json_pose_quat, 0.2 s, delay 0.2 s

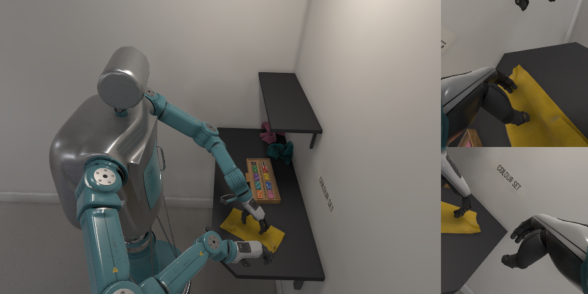R 513 -260 122, 33 6 -94, 93 16 34, 42, tips 15 18 124, 21 75 125, 4 75 125. L 526 -60 32, 0 0 -100, -85 52 0, 62, tips 15 -9 124, 21 -85 125, 4 -85 126. Base. Camera 384 -734 961, 0 79 -61, 100 2 3
{"right": {"position": [0.513, -0.260, 0.122], "rotation": [0.110, 0.634, 0.754, 0.132], "gripper": 0.042, "thumb": [0.015, 0.018, 0.124], "index": [0.021, 0.075, 0.125], "middle": [0.004, 0.075, 0.125]}, "left": {"position": [0.526, -0.060, 0.032], "rotation": [0.001, 0.488, -0.873, -0.001], "gripper": 0.062, "thumb": [0.015, -0.009, 0.124], "index": [0.021, -0.085, 0.125], "middle": [0.004, -0.085, 0.126]}, "base": [0.000, 0.000, 0.000]}

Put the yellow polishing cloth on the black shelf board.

{"right": {"position": [0.514, -0.260, 0.122], "index": [0.021, 0.076, 0.125]}, "left": {"position": [0.526, -0.060, 0.019], "rotation": [0.000, 0.488, -0.873, -0.001], "thumb": [0.015, -0.008, 0.124]}}
